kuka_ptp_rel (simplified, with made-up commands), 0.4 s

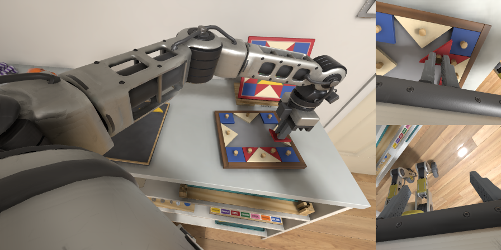R joints -8 106 33 133 -61 97 -129, 274 -297 1059, 0 0 -100, 0 -100 0, 110. L joints 88 5 -100 57 -86 81 -2, 538 17 870, -1 0 -100, -81 -59 0, 12. Torso joints 382. Base. Head 39 47. Camera 102 50 1254, 53 43 -74, 63 -78 0

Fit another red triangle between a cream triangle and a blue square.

R: PTP_REL {A1 -0.01, A2 -0.05, A3 -0.03, A4 -0.03, A5 -0.04, A6 0.02, A7 -0.04}
L: PTP_REL {A1 -0.94, A2 -2.72, A3 0.01, A4 -4.37, A5 -0.03, A6 -0.21, A7 -1.92}
L: GRIP(0.4)
